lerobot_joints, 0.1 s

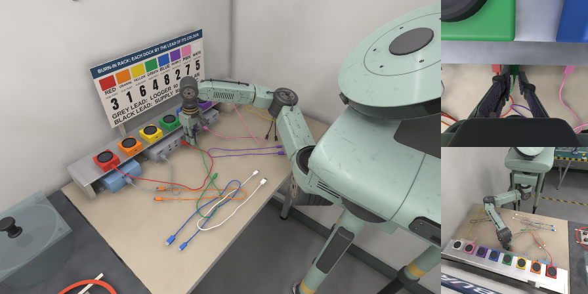R joints 50 99 -79 95 98 -99 46, 756 -12 889, 4 0 -100, 2 -100 0, 15. Torso joints 583. Base. Camera 123 525 1582, 49 -56 -67, -76 -66 -1
{"j1.pos": 49.6, "j2.pos": 98.9, "j3.pos": -78.7, "j4.pos": 95.1, "j5.pos": 98.5, "j6.pos": -98.9, "j7.pos": 45.8, "grip.pos": 12, "t1.pos": 582.8, "forward.pos": 0.0, "left.pos": 0.0, "turn_left.pos": 0.0}

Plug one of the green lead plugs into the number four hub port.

{"j1.pos": 49.3, "j2.pos": 98.9, "j3.pos": -78.8, "j4.pos": 94.6, "j5.pos": 98.0, "j6.pos": -98.6, "j7.pos": 45.6, "grip.pos": 7, "t1.pos": 582.8, "forward.pos": 0.0, "left.pos": 0.0, "turn_left.pos": 0.0}
